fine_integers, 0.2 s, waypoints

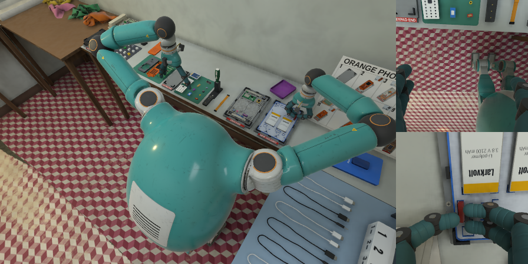R 537 -214 16, 0 0 -100, -1 100 0, 4, tips 0 -11 130, 12 10 131, -12 10 131. L 277 279 200, 0 0 -100, 0 -100 0, 126, tips 0 75 145, 12 -74 147, -12 -74 147. Base. Camera -213 -258 827, 42 38 -82, 59 -80 -6
53654,-21420,1648,-192,31407,57,437,0,-1146,12982,1151,975,13075,-1152,1026,13090,27710,27883,19951,31407,27,1,12610,0,7515,14544,1152,-7407,14654,-1152,-7407,14654,0,0,0

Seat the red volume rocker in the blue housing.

53686,-21495,2088,-189,31368,640,502,0,-1161,12988,1152,986,13068,-1151,985,13082,27707,27880,19953,31408,25,1,12610,0,7515,14544,1151,-7407,14654,-1151,-7407,14654,-15,7,0
